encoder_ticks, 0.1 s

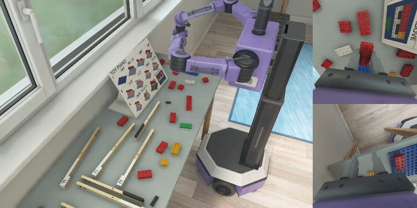R joints 101 49 66 84 -55 -89 -22, 569 -299 812, 1 0 -100, -99 17 -1, 38. L joints 93 19 78 94 -59 -95 -4, 469 6 809, -1 1 -100, 96 -29 -1, 30. Torso joints 656. Base. Camera 12 1337 1763, 31 -68 -66, -91 -41 -1
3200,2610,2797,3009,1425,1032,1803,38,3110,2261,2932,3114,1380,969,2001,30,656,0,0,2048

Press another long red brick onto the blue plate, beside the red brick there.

3198,2609,2792,3009,1422,1039,1799,38,3100,2095,2929,2978,1393,986,2132,0,661,0,0,2048
